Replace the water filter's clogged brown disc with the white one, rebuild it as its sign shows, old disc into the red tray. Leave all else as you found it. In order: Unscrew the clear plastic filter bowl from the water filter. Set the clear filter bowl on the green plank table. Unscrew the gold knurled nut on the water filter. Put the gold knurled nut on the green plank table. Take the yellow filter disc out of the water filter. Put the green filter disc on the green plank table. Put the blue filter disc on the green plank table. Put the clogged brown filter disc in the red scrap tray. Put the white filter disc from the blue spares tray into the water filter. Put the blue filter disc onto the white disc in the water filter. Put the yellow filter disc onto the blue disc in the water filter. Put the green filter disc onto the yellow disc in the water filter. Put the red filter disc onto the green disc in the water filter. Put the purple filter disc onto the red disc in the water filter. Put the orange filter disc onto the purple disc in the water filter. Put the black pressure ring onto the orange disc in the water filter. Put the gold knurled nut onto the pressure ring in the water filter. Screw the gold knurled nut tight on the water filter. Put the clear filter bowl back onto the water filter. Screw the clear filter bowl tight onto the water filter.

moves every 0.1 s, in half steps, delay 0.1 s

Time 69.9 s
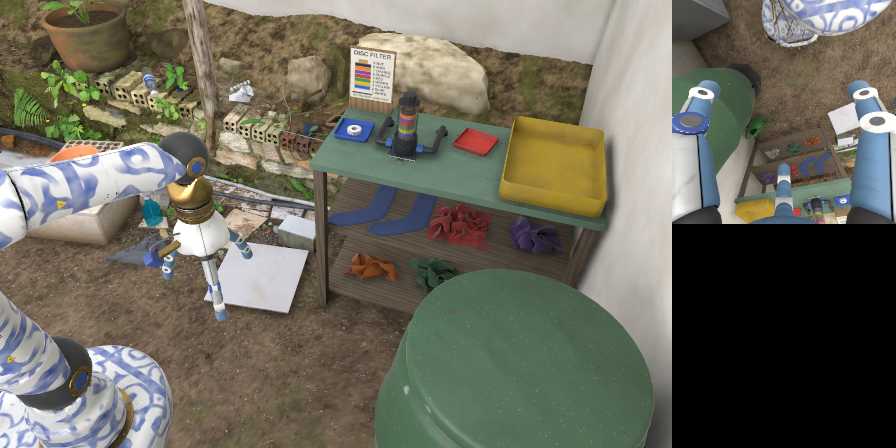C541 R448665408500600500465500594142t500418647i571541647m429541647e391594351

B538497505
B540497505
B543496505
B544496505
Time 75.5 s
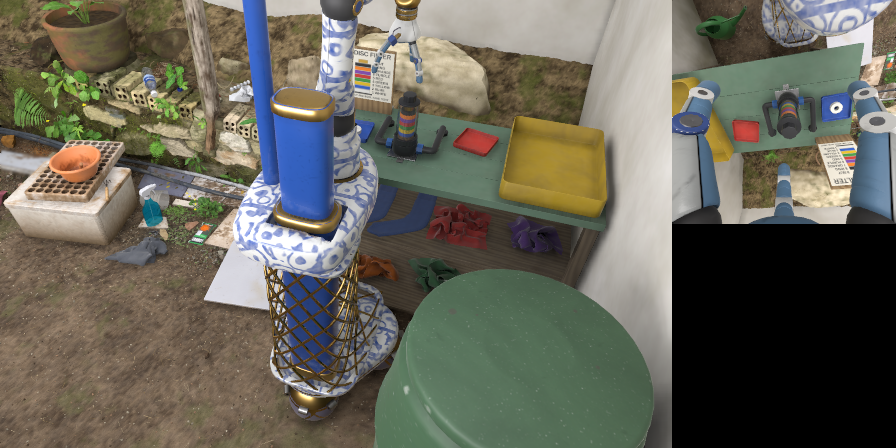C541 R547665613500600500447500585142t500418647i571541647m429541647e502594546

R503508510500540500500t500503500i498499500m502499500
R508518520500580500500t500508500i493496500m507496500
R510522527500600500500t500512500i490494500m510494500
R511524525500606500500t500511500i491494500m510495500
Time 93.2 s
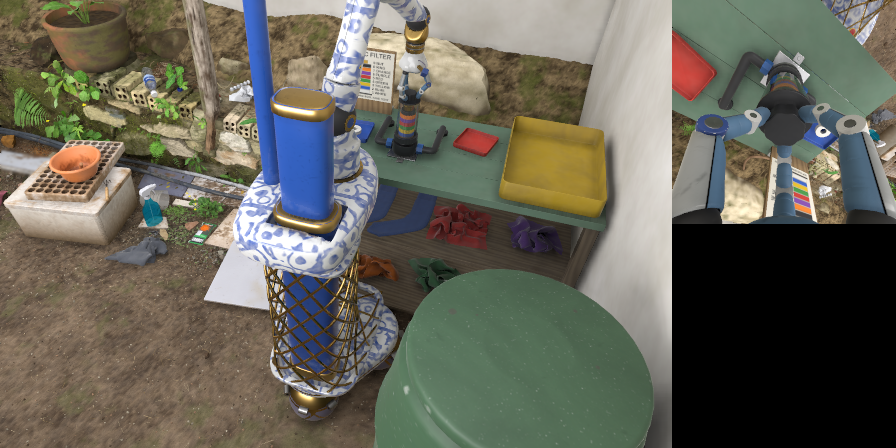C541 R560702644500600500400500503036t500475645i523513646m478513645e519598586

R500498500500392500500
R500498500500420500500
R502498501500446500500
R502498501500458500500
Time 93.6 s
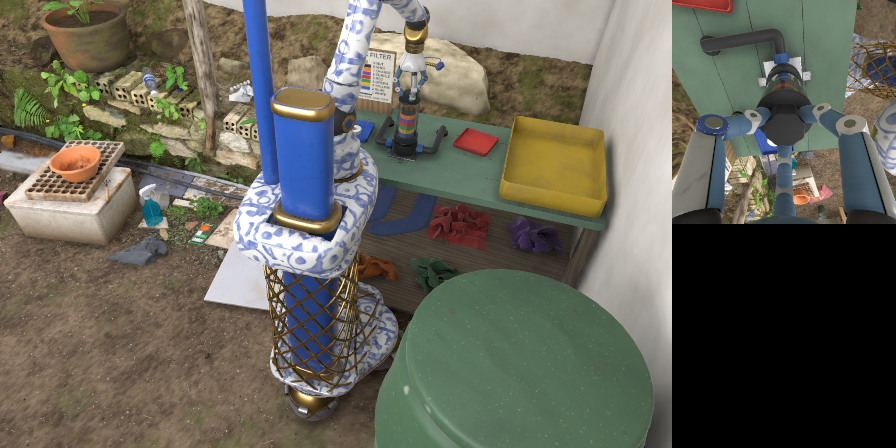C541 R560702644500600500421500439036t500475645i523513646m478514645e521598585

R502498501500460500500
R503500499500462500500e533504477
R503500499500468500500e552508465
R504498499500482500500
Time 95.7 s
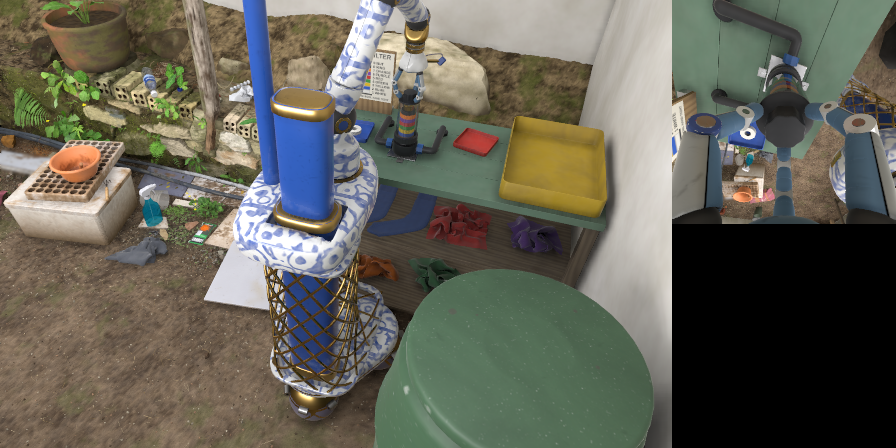C541 R560702644500600500447500415054t500465646i530518646m470517647e528600580

R500500500500514500500
R500498500500558500500
R500498500501596498500
R498498499501612498500
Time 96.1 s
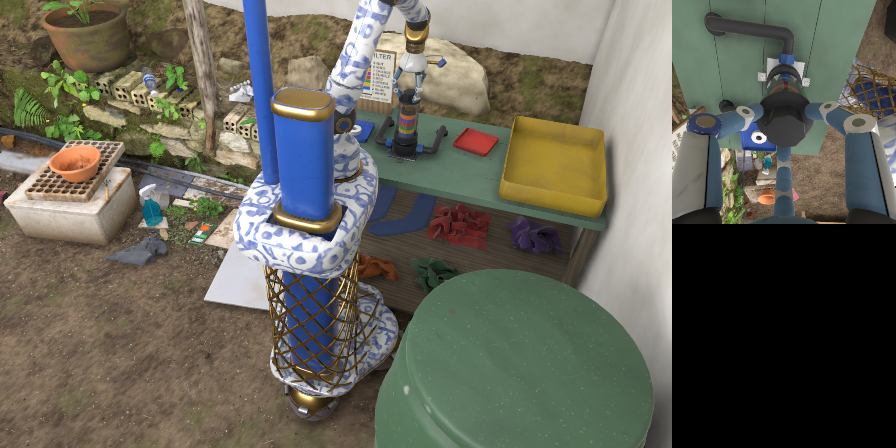C541 R560702644500600500418500442054t500465646i530518647m470517647e526599581

R500500500502614501500
R500500500502616501500
R500500500500614500500
R500498500500614500500
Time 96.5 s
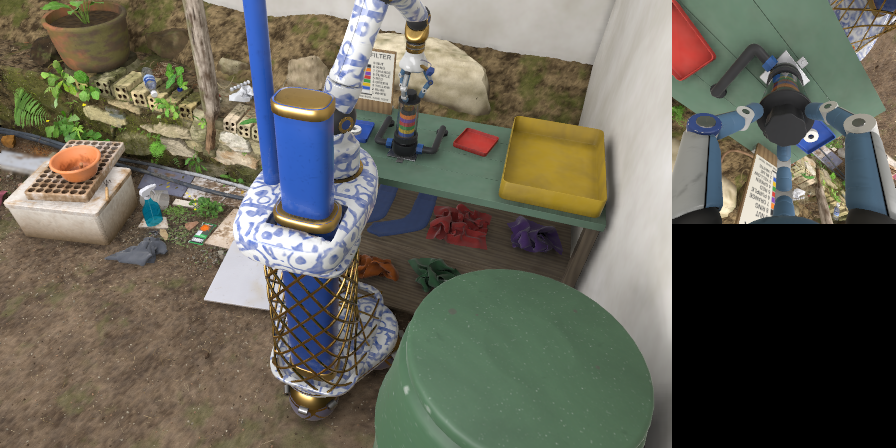C541 R560702644500600500403500525054t500465646i530518647m470517647e524599583

R500498500501614498500
R500500500501616498500
R500500500500616500500
R500500500502614501500
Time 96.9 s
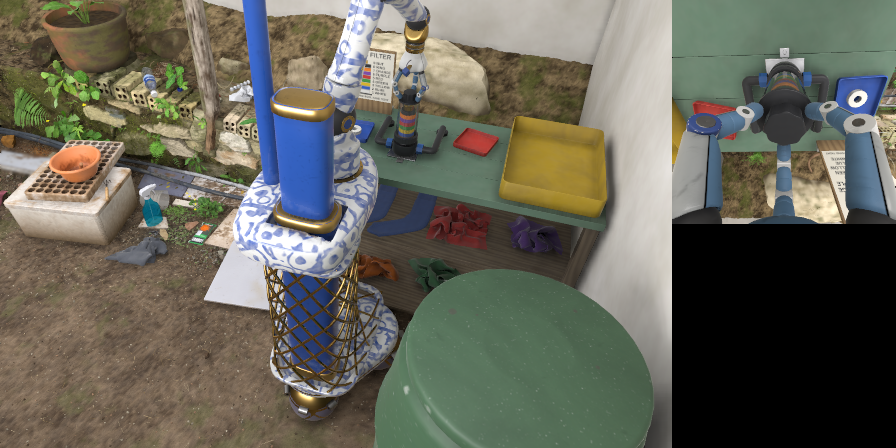C541 R560702644500600500456500590054t500465646i530518646m470517647e521598585

R500498500502614501500
R498498499500614500500
R500500500500614500500
R500500500500616500500
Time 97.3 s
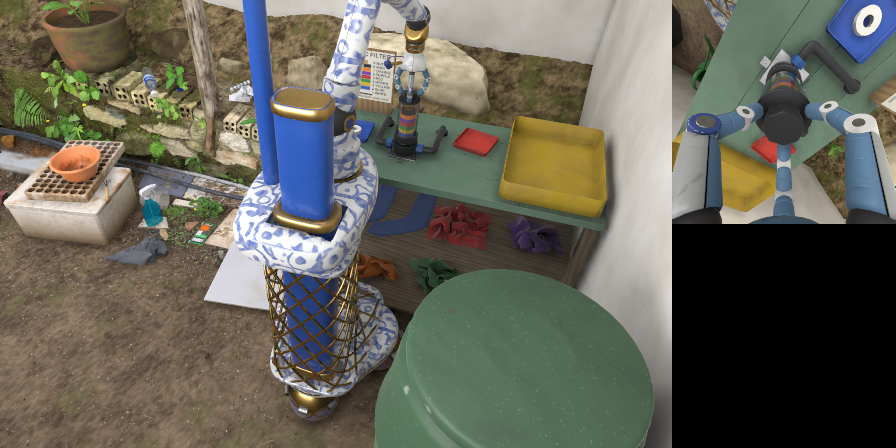C541 R560702644500600500539500592054t500465646i530518647m470517647e519598586

R500500500500616500500
R500500500501616498500
R500500500501614498500
R498498499502614501500e496500501
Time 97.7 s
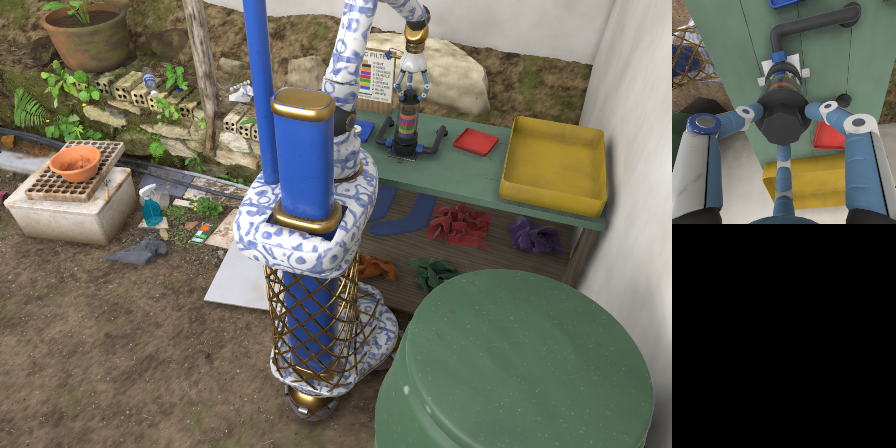C541 R560702644500600500598500519054t500465646i530518647m470517647e517598588

R500498500502614501500
R500500500500614500500
R500500500501614498500
R500500500501614498500
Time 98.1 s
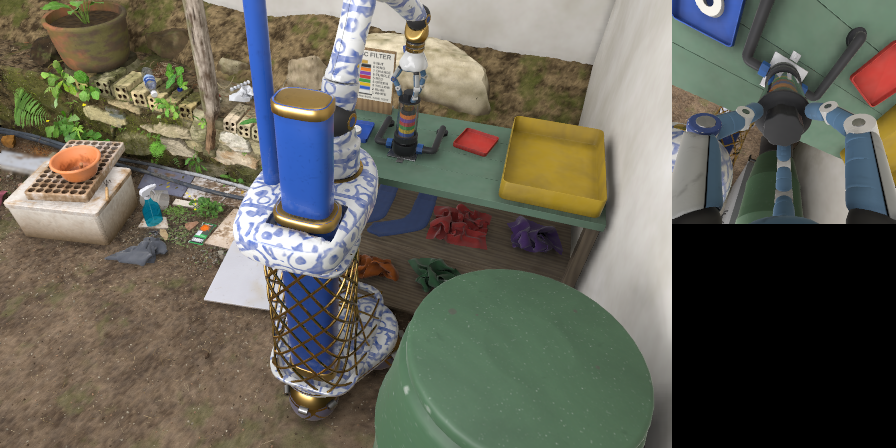C541 R560702644500600500584500446054t500465646i530518647m470517647e516598589

R500498500500614500500
R500498500500614500500
R500500500501616498500
R498500499501614498500
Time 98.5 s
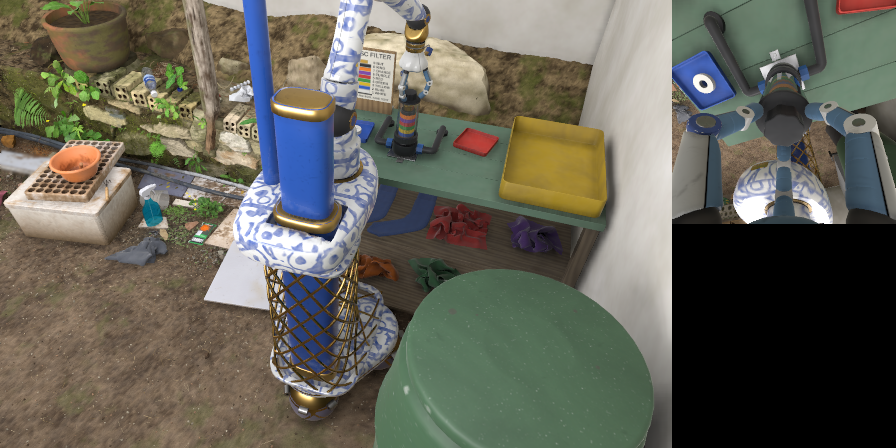C541 R560702644500600500514500401054t500465646i530518647m470517647e514598590

R500500500500606500500
R500500500500580500500
R500500500500552500500
R500498500500542500500
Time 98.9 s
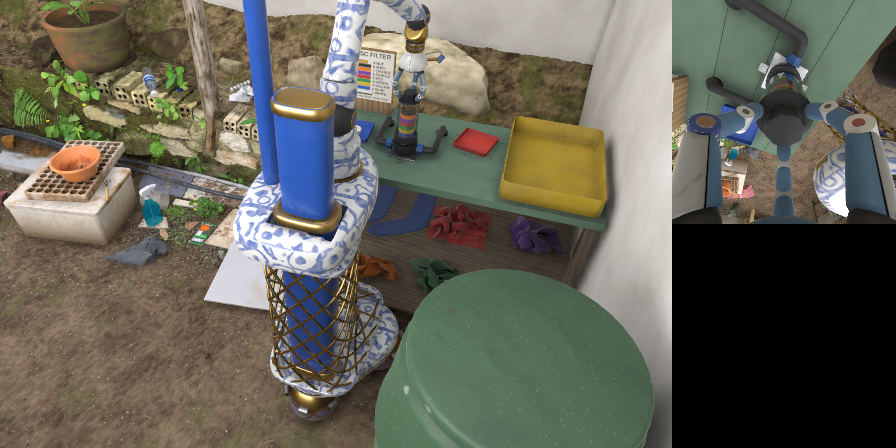C541 R560702644500600500454499411054t500465646i530518647m470517647e512599592

R500500500500540500500e486502510
R500502500500540500500e462508531
R497500501500530500500e458508536
R499496502
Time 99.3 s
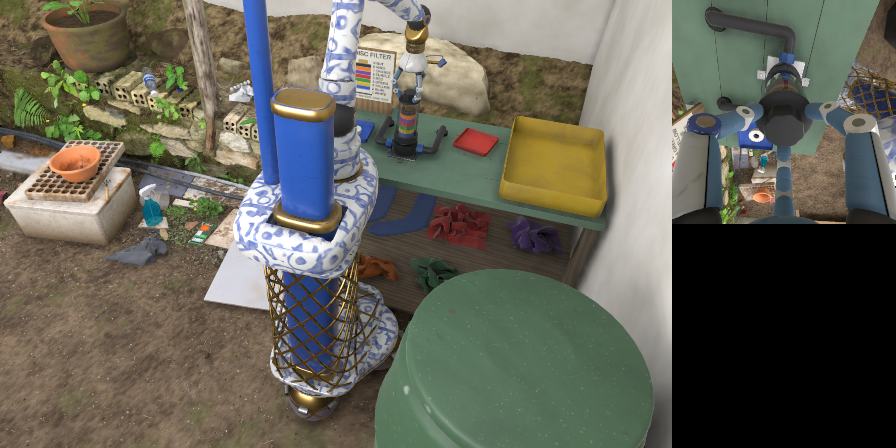C541 R560702644500600500431500427054t500465646i530518647m470517647e506600597

hold
hold
Rm501500500
R498500499500506500500t500506500i495497500m506497500e489504509
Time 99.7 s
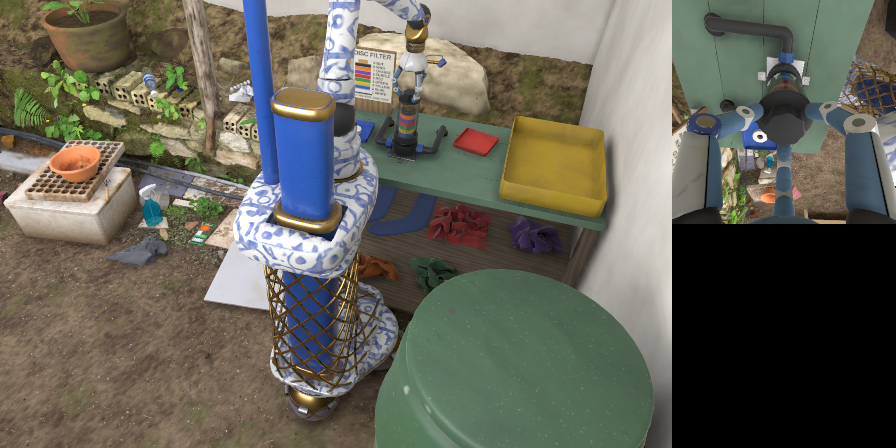C541 R560702644500600500430500428053t500466646i530518647m470517647e506600597

R500500500500510500500t500511500i490494500m510494500e480506514
Rt500507498i490494497m510494497e488504511
R500500500500502500500t500501500i499499500m501499500
Rt500506498i492495497m508495497
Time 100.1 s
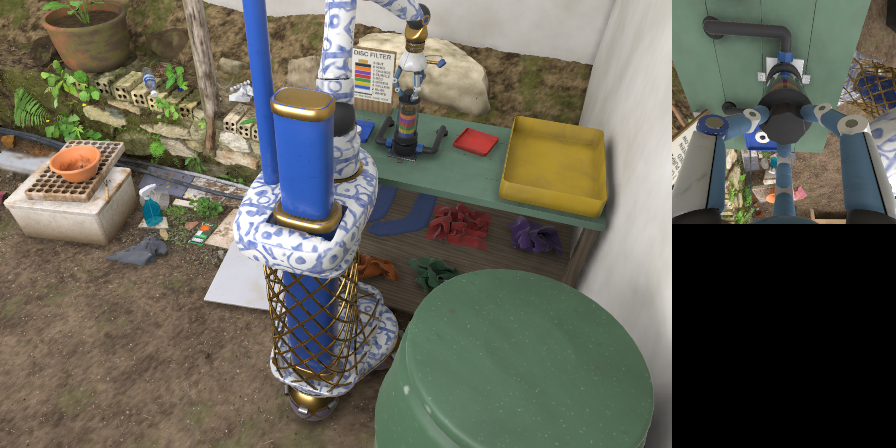C541 R560702644500600500427500431040t500472646i525514646m476514646e504601599

R500500500501492498500t500519493i477487489m523487489
R500498500500452500500t500530486i465480478m535480477
R500498500500408500500t500531483i463478473m538479473
R502498501500388500500t500528485i467480477m534482477
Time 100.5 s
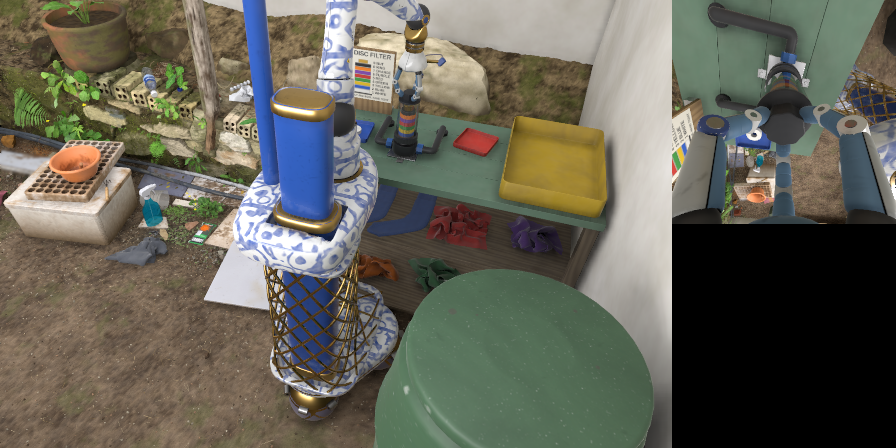C541 R560702644500600500456500410036t500475646i523515646m477512646e505600598

R500496500500384500500t500529484i464477474m537480474
R502496501500384500500
R503496499500386500500m538480473
R502496501500384500500
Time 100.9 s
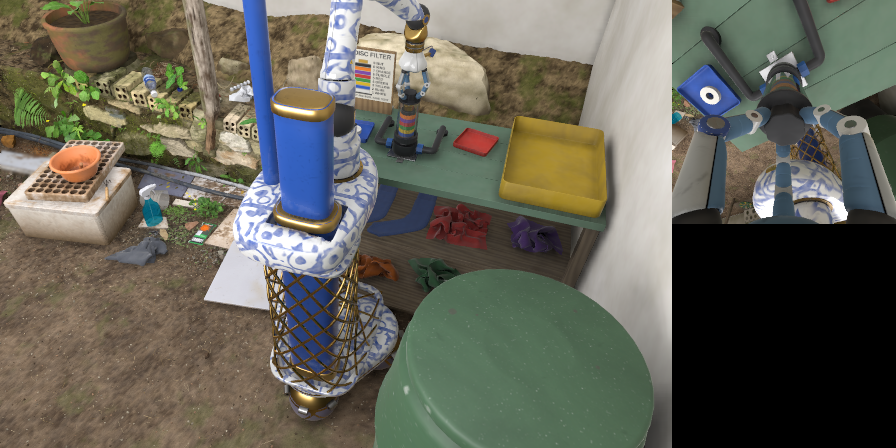C541 R560702644500600500540500408036t500475646i523515646m477512646e508599595

R502496501500384500500
R502496501500384500500
R504496501500384500500
R504496501500384500500
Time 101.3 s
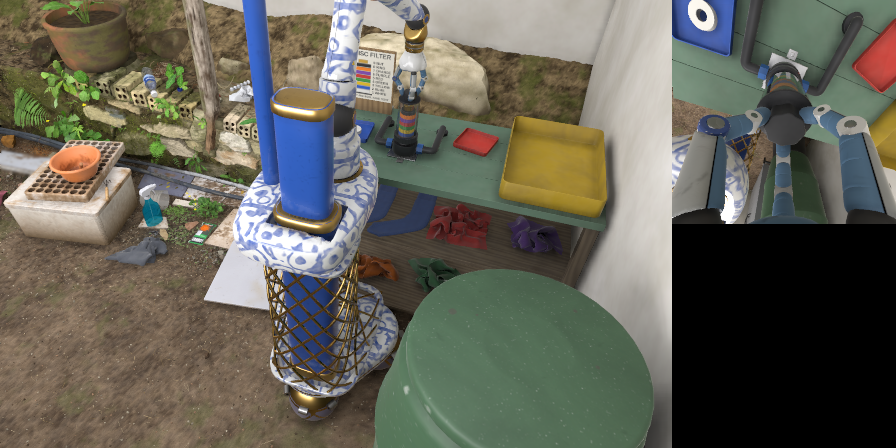C541 R560701644500600500596500471036t500475646i522515646m477512646e511599592

R504496501500384500500
R503496503500384500500i465476474m539482473
R503496503500384500500
R503494503500384500500
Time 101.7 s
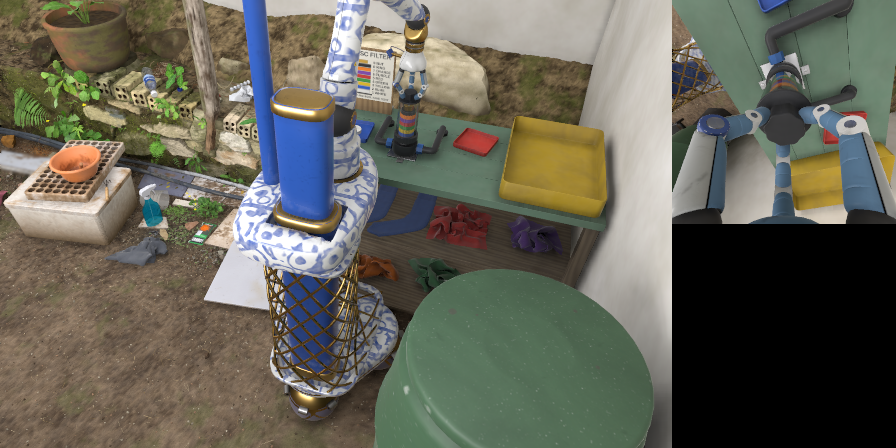C541 R560701643500600500583500555036t500475646i523514646m477512646e513598590

R501494503500386500500
R501494503500384500500
R501494504498384499500
R501494504498384499500
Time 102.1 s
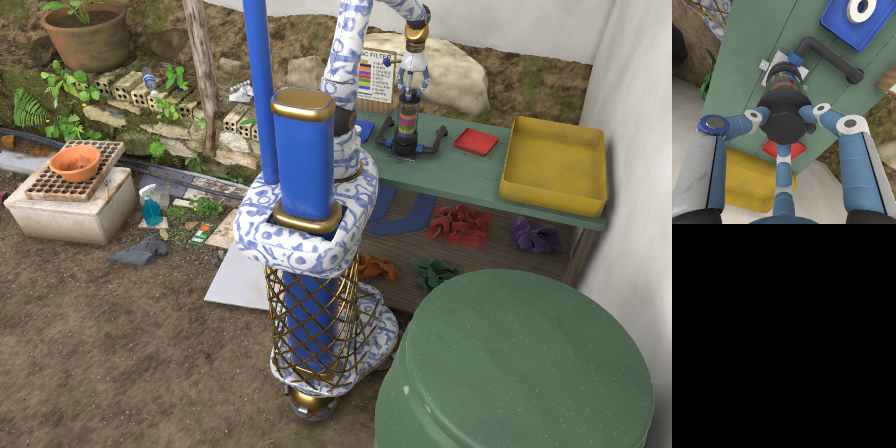C541 R560701643500600500512500599036t500475646i524513646m478512646e515598589

R499494502500384500500
R499494502500384500500i464478474m537482474
R499494502500384500500
R499494502500384500500
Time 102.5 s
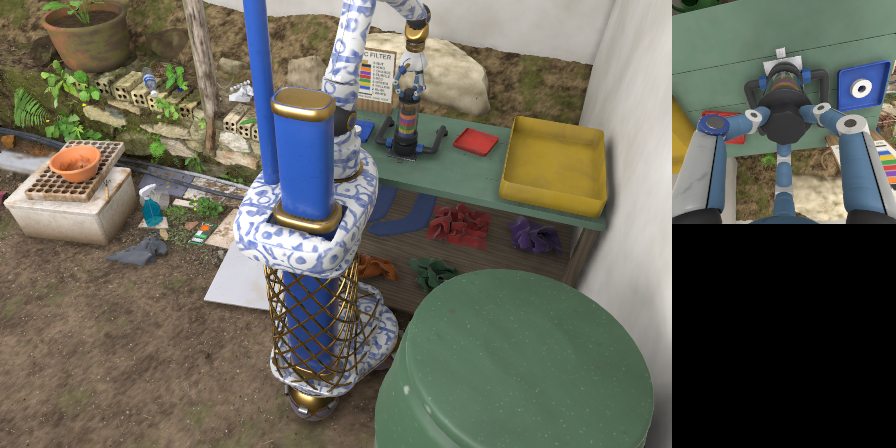C541 R560701644500600500432500573036t500475646i524513646m478513646e517598587

R500494500500384500500
R500494500498384499500
R500492500498384499500
R500492500500386500500
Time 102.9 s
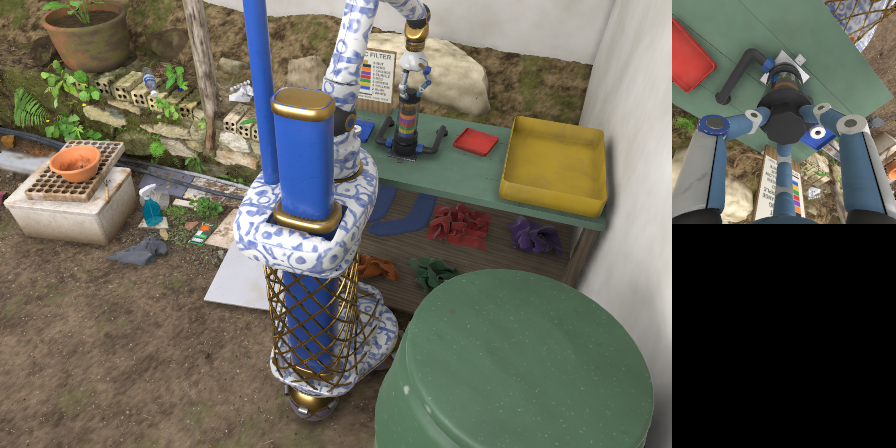C541 R560701644500600500400500494036t500475646i524513646m479513646e519598586

R501492498500390500500
R499498497500416500500
R500500500500446500500
R500498500500460500500i462479474m535480475
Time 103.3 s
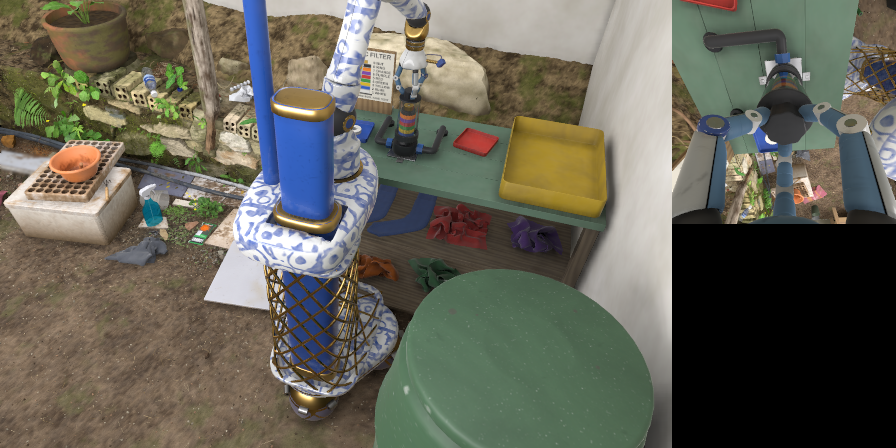C541 R560700644500600500423500436036t500475646i525513646m479514646e520598585

R500498500500464500500
R499500497497464501500e530504481
R501502498498464499500t500528485i463480476m534481476e556510464
R504498499500476500500i464480476e544508469
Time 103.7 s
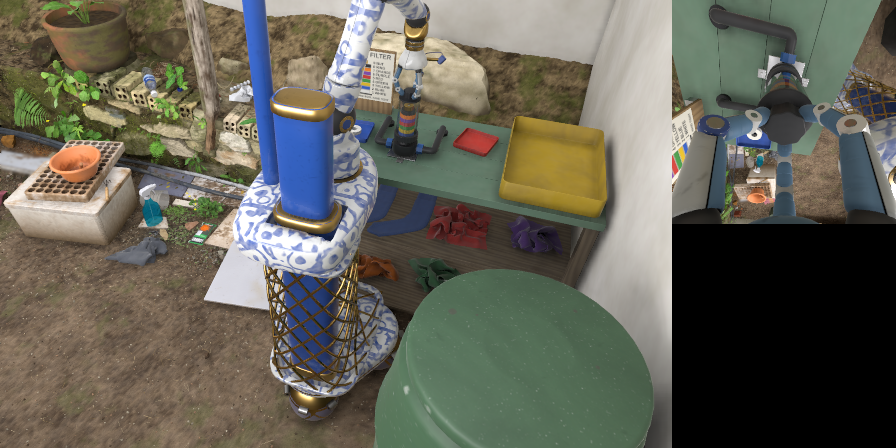C541 R560700644500600499444499417036t500475646i524513646m479513646e526599581

Rt500529484i462479474m535480475
Rt500526487i466481478m531482479
Rt500521490i471484484m526485485
R500496500
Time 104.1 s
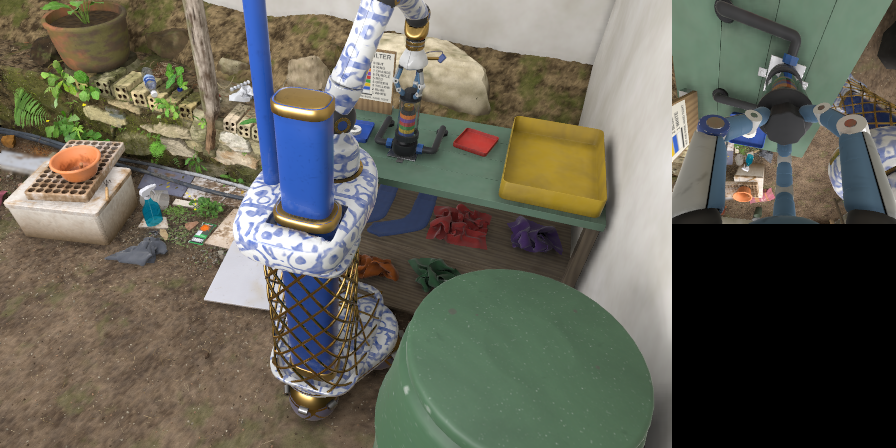C541 R560700644500600499447500415036t500475646i524513646m479513646e528599579

R498478499
R498454499e492492480
R501434498e494492475
R503426499t500524488i467483480m530483481e491494476
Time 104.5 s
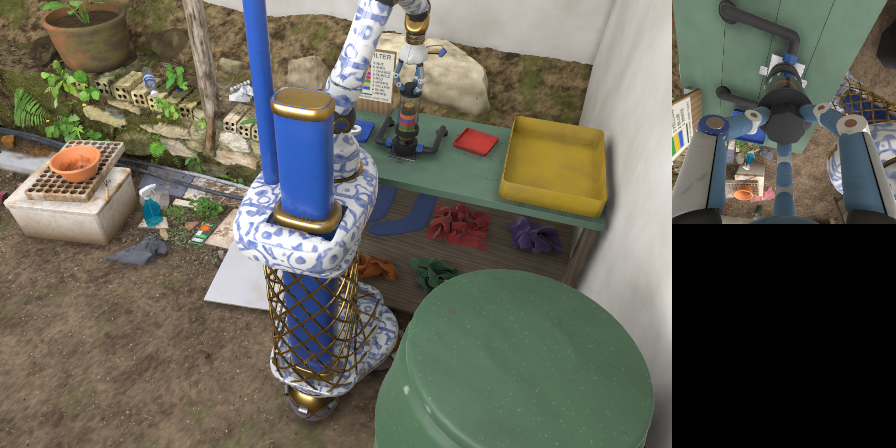C541 R560691644500600500447500415036t500475646i524513646m479513646e526598576

R499424502t500527486i464481477m533481478e491494478
R498424499t500530484i462479473m536480474e494496481
R500426500e497496484
R500424500500502500500i462479473e498498489
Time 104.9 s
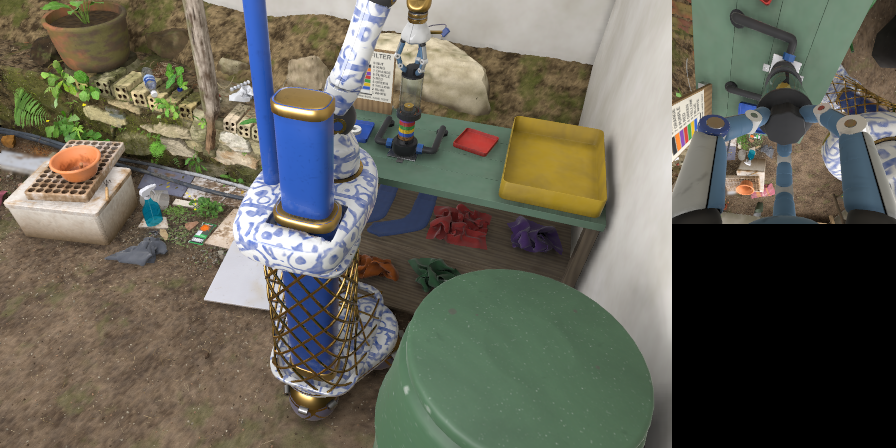C541 R560675644500600500447500415036t500475646i524514646m479513646e524597572

R500422500500518500500
R498422499500542500500
R483438501500570500500
R464462500500594500500
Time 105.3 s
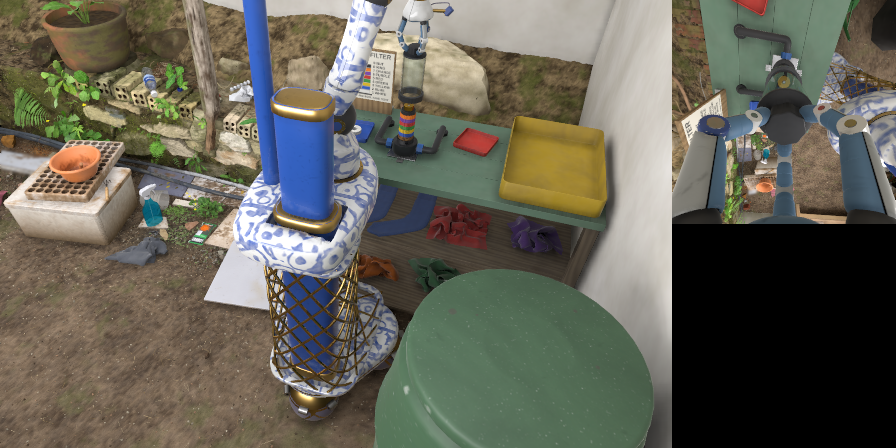C541 R559659644500600500424500435036t500475646i524514646m479513646e520596572

R438498502500602500500
R419534502502600501500
R411552501502602501500
R411554500500602500500
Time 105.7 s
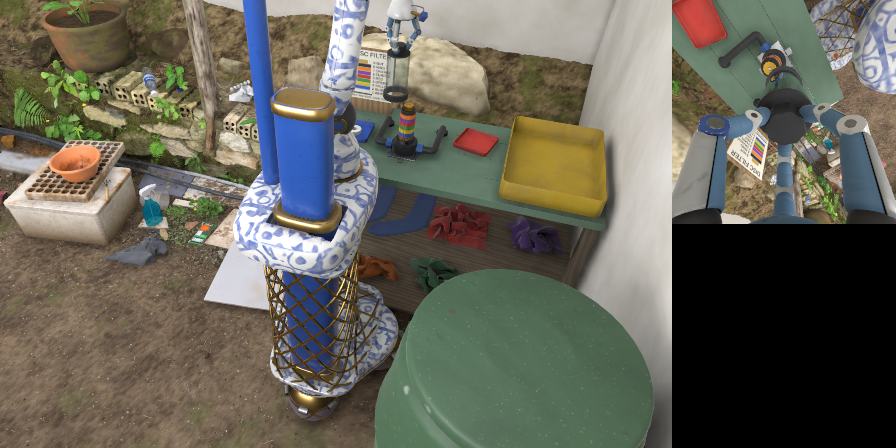C541 R542664644500600500400500506036t500475646i524514646m479513646e506593571

R411554501500600500500
R410554503502600501500
R409554501502602501500
R411554501502602501500e463500498
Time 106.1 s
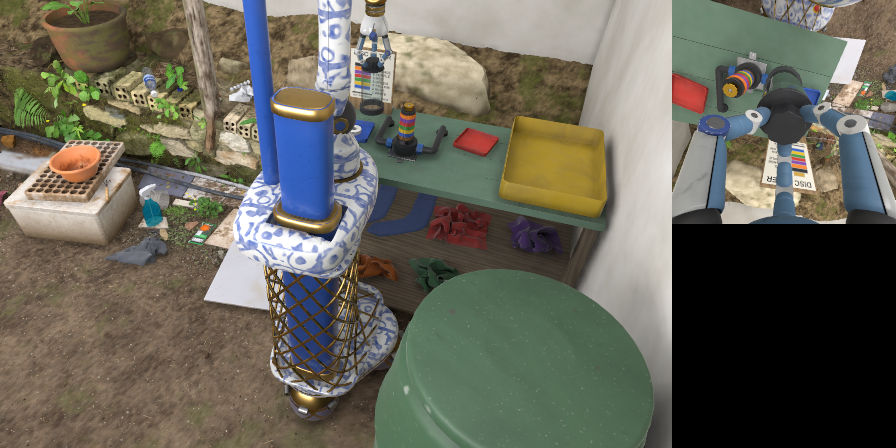C541 R523677644500600500432500573036t500475646i524514646m479513646e496593570

R419558502502602501500e478500503
R427566503501604503500e506500508
R444572502502604501500e554500514
R459578503502602501500e589504524
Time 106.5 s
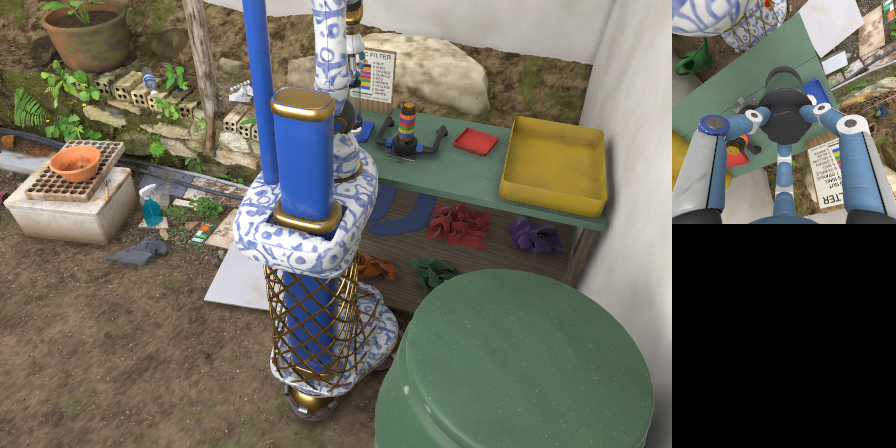C541 R507691644501600500503500600036t500475646i524514646m479513646e498593572

R473584504504598501500
R484590503504594501500
R493578502502574501500t501529484i461480472m535479474
R499554502501542503500
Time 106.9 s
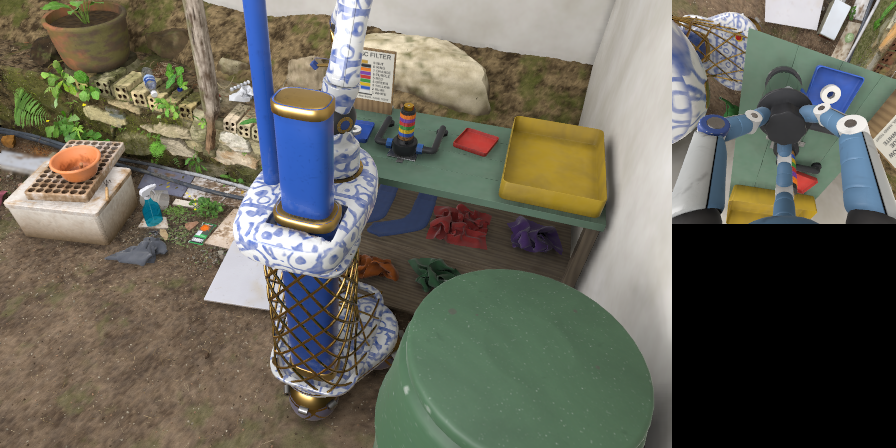C541 R503710644500600500564500577036t500475646i524514646m479513646e515596582

R501534503502518501500
R500524500
R500516500
hold
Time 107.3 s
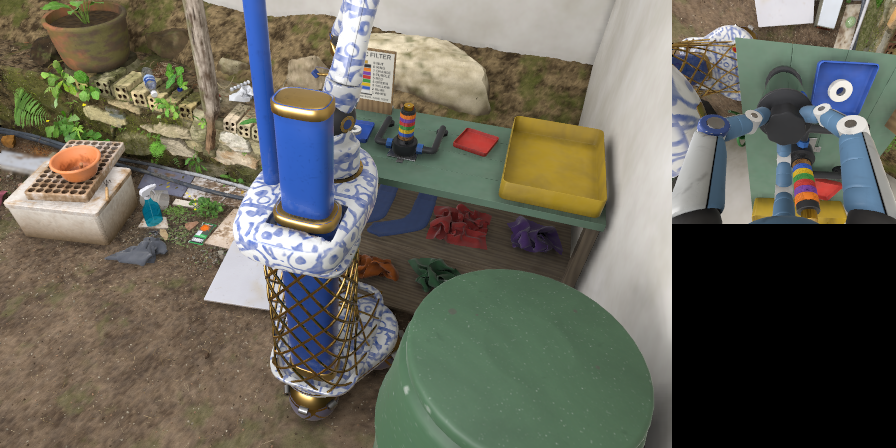C541 R502716645500600500570500571036t500475645i523514646m478513646e518598587

hold
hold
R500502500500496500500t501521490i471484483m527485484
R500502500500494500500t500506498i491495497m509495497
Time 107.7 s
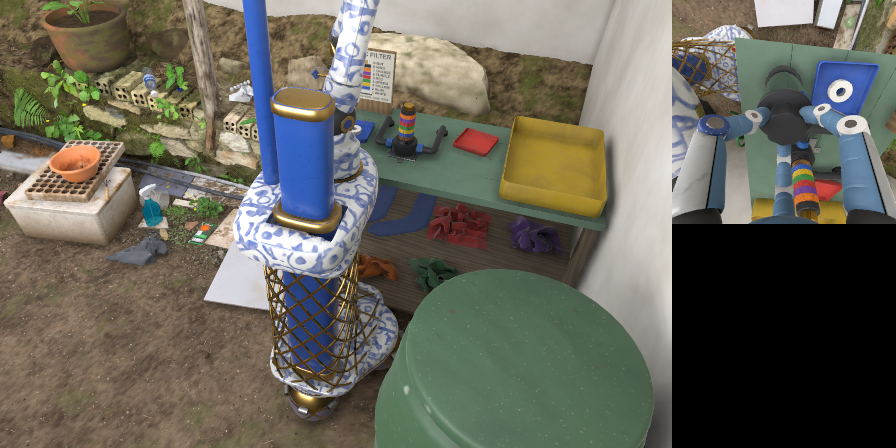C541 R502716644500600500569500572036t500475645i523514646m478513646e518598587

Rt500499500i501500500m500500501
R502502501500498500500t500499500i501500500m500501500
Rt500498500i502500500m500501500
R500498500500502500500t500498500i502501500m499501499
R500480500500520500500t500494500i505503500m495504499
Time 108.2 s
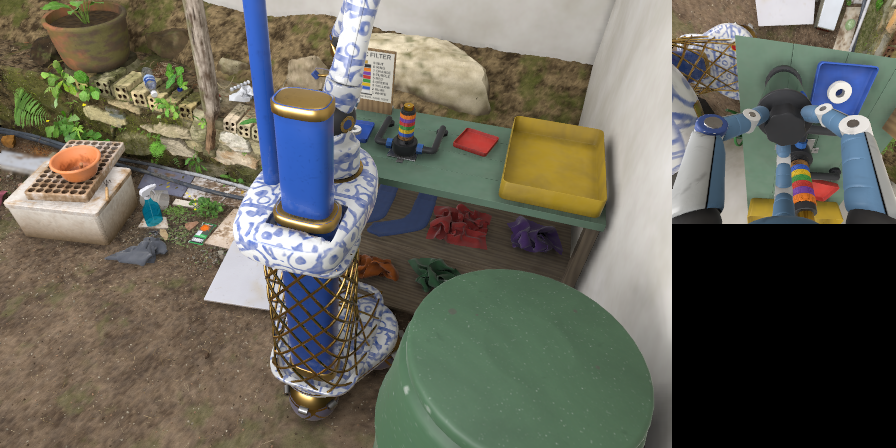C541 R503716644500600500568500573041t500472646i526516646m475514647e518598586

R500458500500542500500t500493500i505503500m493504499
R506442500500570500500i503501500m494504500
R515442499500590500500m497501500
R534456499500598500500t500499501m500500501
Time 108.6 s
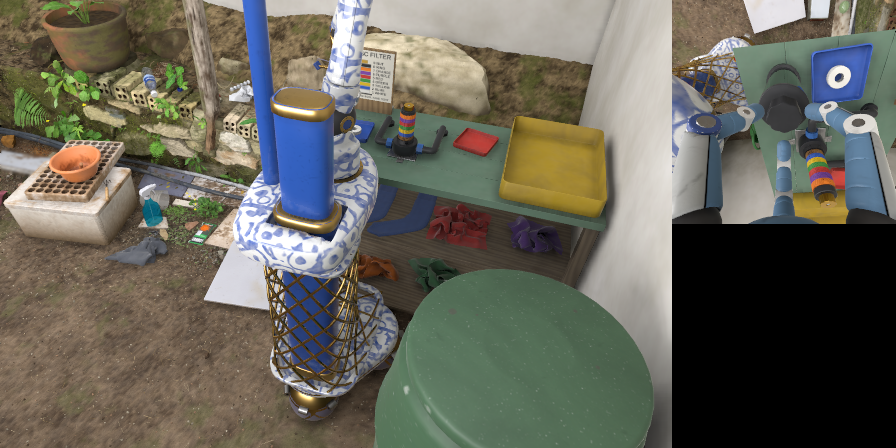C541 R504707645500600500591500541054t500465646i530518646m469518646e508594579

R554476497500600500500
R570490498502602501500
R577500498500598500500
R581502498500598500500
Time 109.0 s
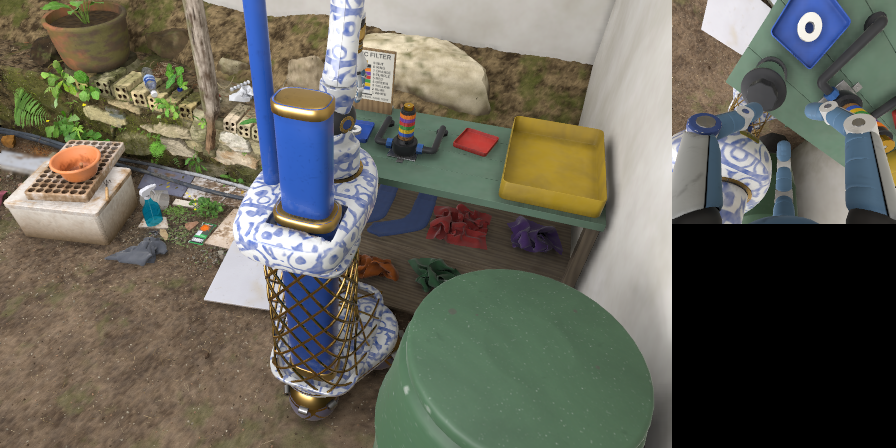C541 R516702644500600500594500467054t500465647i530517646m470517647e508594577

R581502498501600498500
R581502498501600498500e532506506
R578502499501600498500
R581504498501600498500
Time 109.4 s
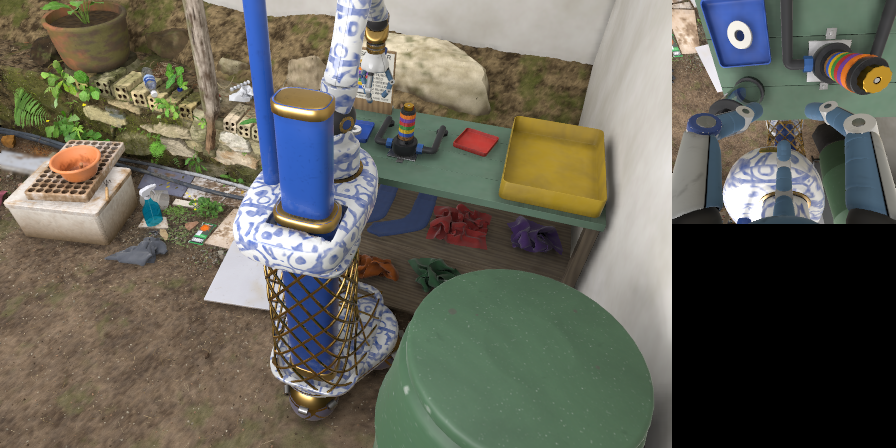C541 R534703644499600500546500411054t500465647i530517646m470517647e515596579

R577502498501594498500
R559502499501576498500
R542502500499554497500
R534500501499544497500
